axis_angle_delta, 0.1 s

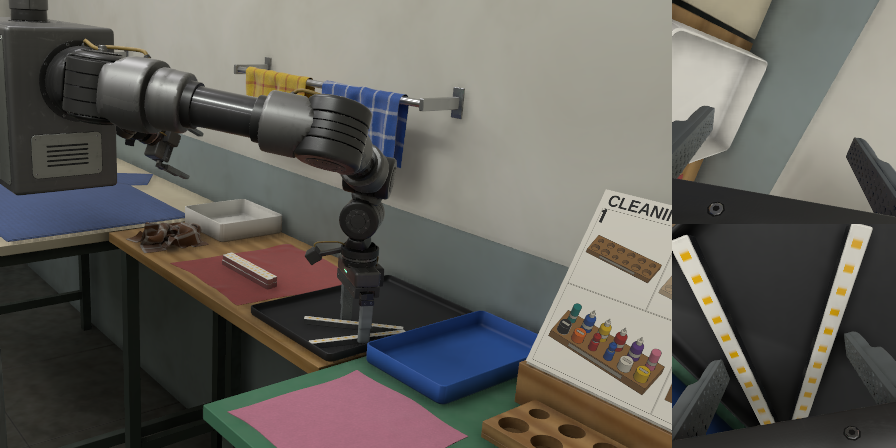R 477 -433 24, 0 1 -100, 37 93 0, 96. L 553 346 197, 86 10 -50, 46 23 85, 110. Base. Camera -409 -1453 598, 61 75 -27, 78 -62 5

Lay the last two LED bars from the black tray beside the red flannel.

right position: 0.0 0.0 -0.5
left position: 0.0 0.0 0.0
base: 0.0 0.0 0.0
